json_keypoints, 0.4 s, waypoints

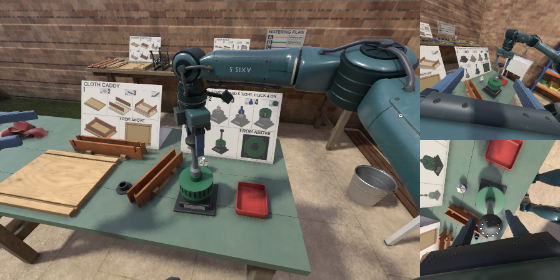R 510 -48 1042, 1 1 -100, -98 -22 -1, 66. L 504 316 1142, 28 -96 -7, -96 -29 2, 110. Base. Camera 115 -16 1340, 80 -15 -59, -19 -98 0
{"right": {"points": [509.0, -49.1, 1161.5, 551.5, -39.2, 1041.8, 467.7, -57.7, 1041.3]}, "left": {"points": [470.0, 430.8, 1150.2, 441.8, 297.5, 1142.9, 566.4, 334.6, 1140.6]}, "base": [0.0, 0.0, 0.000]}

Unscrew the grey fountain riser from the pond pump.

{"right": {"points": [508.4, -45.7, 1163.1, 550.9, -36.6, 1043.3, 467.1, -54.9, 1043.0]}, "left": {"points": [469.9, 430.8, 1150.4, 441.7, 297.5, 1143.2, 566.2, 334.6, 1140.9]}, "base": [-0.3, 0.0, 0.000]}
